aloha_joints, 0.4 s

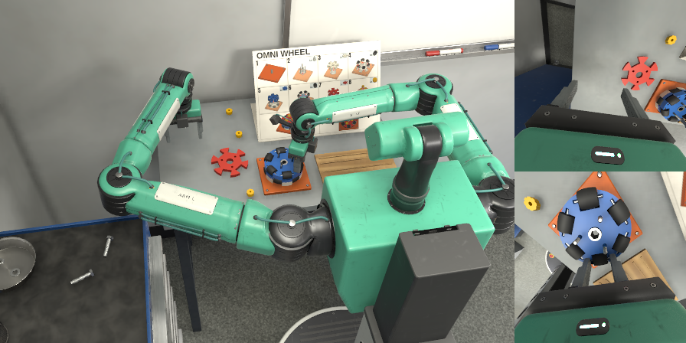R joints 89 2 -93 96 -91 87 -147, 473 125 75, 0 0 -100, 87 -50 0, 37. L joints 105 69 -101 97 96 -93 28, 569 463 155, 0 0 -100, 1 -100 0, 85. Torso joints 568. Base. Camera -615 450 1362, 64 -11 -76, -17 -99 1
[1.837, 1.199, -1.761, 1.694, 1.668, -1.616, 0.497, 0.77, 1.559, 0.044, -1.617, 1.669, -1.587, 1.524, -2.562, 0.33, 0.568, 0.000, 0.000, 0.000]

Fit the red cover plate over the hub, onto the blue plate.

[1.746, 1.116, -1.764, 1.781, 1.633, -1.520, 0.738, 0.77, 1.599, 0.111, -1.581, 1.733, -1.548, 1.558, -2.435, 0.38, 0.568, 0.000, 0.000, 0.000]
